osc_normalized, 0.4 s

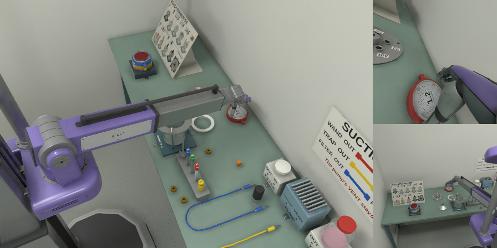R 887 138 850, 0 0 -100, 82 58 0, 93, tips 15 -17 118, 21 110 115, 4 112 119, -13 113 116, -28 108 94. Base. Camera 147 -759 2017, 30 59 -75, 89 -45 0

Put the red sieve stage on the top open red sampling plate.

[-0.001, 0.001, -0.067, 0.000, 0.000, 0.000, -1.00, 0.000, 0.000, 0.000, 0.000, 0.000, 0.000, 0.000, 0.000, 0.000, 0.000, 0.000, 0.000, 0.000, 0.000, 0.000, 0.000, 0.000, 0.000]
